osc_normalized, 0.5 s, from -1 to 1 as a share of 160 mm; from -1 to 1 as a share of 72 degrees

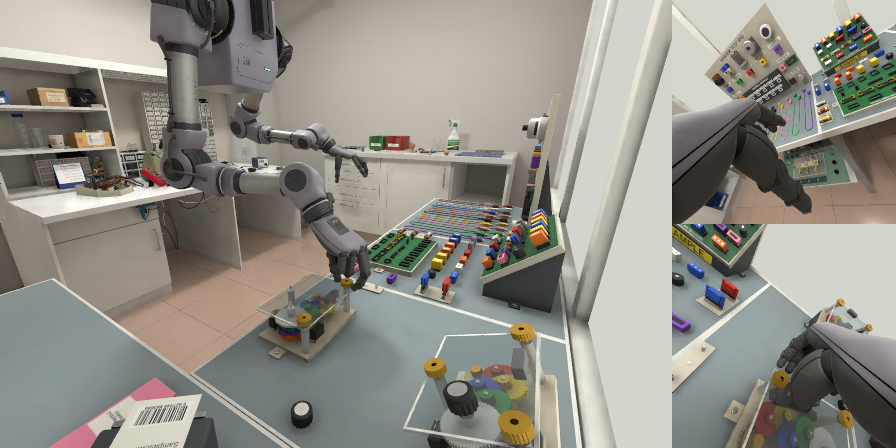R 398 -318 85, 0 -1 -100, 93 -38 0, 31, tips 15 23 124, 22 69 126, 5 69 125, -12 41 61, -27 39 55. L 289 320 189, 24 0 -97, -97 0 -24, 96, tips 15 12 123, 26 -105 124, 5 -106 125, -16 -106 122, -40 -102 103. Base. Camera 503 -867 391, -22 92 -31, 97 22 -1

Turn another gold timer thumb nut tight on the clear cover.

[-0.013, -0.003, -0.005, 0.004, 0.002, 0.794, 0.39, -0.006, 0.001, 0.000, 0.000, 0.000, 0.000, 0.000, 0.000, 0.000, 0.003, -0.008, 0.026, 0.001, -0.003, 0.011, 0.000, 0.000, 0.000, 0.000, 0.000, 0.000, -1.00, 0.000, 0.000, 0.000, 0.000, 0.000, 0.000, 0.000, 0.000, 0.000, 0.000, 0.000, 0.000, 0.000, 0.000, 0.000, 0.000, 0.000, 0.000]
